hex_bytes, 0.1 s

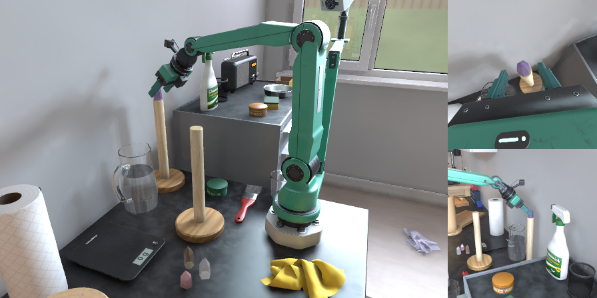R -214 284 1072, -61 70 38, 53 0 85, 62. Camera 1398, 0 42 91, 100 0 0

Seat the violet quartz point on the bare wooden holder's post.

800803844800800800A29
